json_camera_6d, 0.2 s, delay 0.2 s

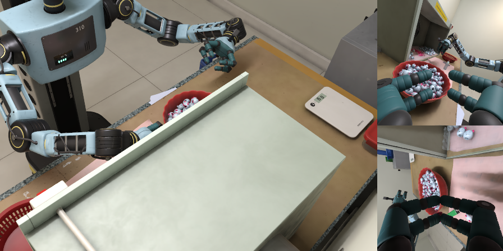R -73 52 1145, 57 4 82, -46 84 28, 0, tips 19 -6 109, 19 7 109, -19 7 110, -19 -6 110. L 82 -210 1337, -44 70 -57, -81 -58 -9, 24, tips 19 20 109, 19 -20 109, -19 -20 109, -19 20 109. Camera 1062, 8 -64 -76
{"right": {"position": [-0.073, 0.052, 1.145], "rotation": [0.677, 0.539, -0.502, -0.462, 0.841, 0.281], "gripper": 0.000, "thumb": [0.019, -0.006, 0.109], "index": [0.019, 0.007, 0.109], "middle": [-0.019, 0.007, 0.110], "ring": [-0.019, -0.006, 0.110]}, "left": {"position": [0.082, -0.210, 1.337], "rotation": [0.396, -0.416, -0.819, -0.806, -0.585, -0.093], "gripper": 0.024, "thumb": [0.019, 0.020, 0.109], "index": [0.019, -0.020, 0.109], "middle": [-0.019, -0.020, 0.109], "ring": [-0.019, 0.020, 0.109]}}

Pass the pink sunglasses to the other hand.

{"right": {"position": [-0.078, 0.006, 1.135], "rotation": [0.663, 0.570, -0.484, -0.281, 0.790, 0.545], "gripper": 0.000, "thumb": [0.019, -0.006, 0.108], "index": [0.019, 0.005, 0.108], "middle": [-0.019, 0.004, 0.108], "ring": [-0.019, -0.003, 0.108]}, "left": {"position": [0.023, -0.171, 1.259], "rotation": [0.284, -0.516, -0.808, -0.778, -0.617, 0.121], "gripper": 0.024, "thumb": [0.019, 0.020, 0.109], "index": [0.019, -0.020, 0.109], "middle": [-0.019, -0.020, 0.109], "ring": [-0.019, 0.020, 0.109]}}
